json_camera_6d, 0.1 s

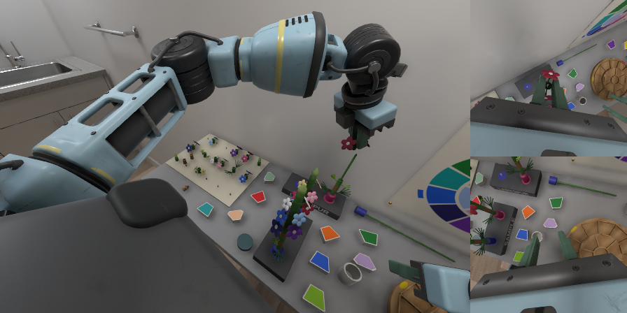R 320 207 324, 9 32 95, 98 12 -13, 38. L 297 -38 430, 41 61 68, 22 66 -72, 13. Base. Head 44 42. Camera 519, 0 -74 -67
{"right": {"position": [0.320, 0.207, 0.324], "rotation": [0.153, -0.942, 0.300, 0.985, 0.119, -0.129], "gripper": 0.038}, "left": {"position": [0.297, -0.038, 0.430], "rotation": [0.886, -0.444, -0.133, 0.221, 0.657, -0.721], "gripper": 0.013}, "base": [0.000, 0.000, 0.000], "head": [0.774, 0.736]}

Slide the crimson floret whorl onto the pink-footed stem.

{"right": {"position": [0.319, 0.208, 0.324], "rotation": [0.153, -0.941, 0.301, 0.985, 0.119, -0.127], "gripper": 0.038}, "left": {"position": [0.311, -0.030, 0.435], "rotation": [0.885, -0.446, -0.134, 0.222, 0.657, -0.720], "gripper": 0.000}, "base": [0.000, 0.000, 0.000], "head": [0.774, 0.736]}
